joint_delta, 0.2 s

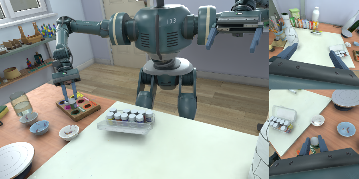R joints 17 100 -31 123 -83 30 -8, 438 -334 89, 59 38 -71, 54 -84 0, 27. L joints 4 99 25 134 -92 53 33, 433 265 300, 79 -30 -53, -38 -93 -3, 110. Torso joints 260. Base. Camera 1052 171 501, -83 -29 -48, -27 96 -11

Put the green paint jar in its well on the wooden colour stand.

R487489491498472486510495 L500500500500499500500500 B500500500
